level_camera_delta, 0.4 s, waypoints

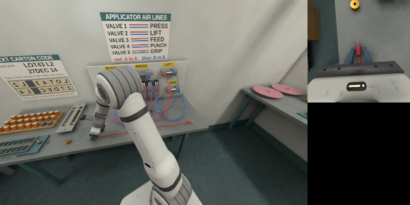R -398 583 403, -49 87 -10, -20 1 98, 26. Base. Head -29 37. Camera 601, 0 60 80, 100 0 0

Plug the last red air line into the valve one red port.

R500500500500500500474 B500500500
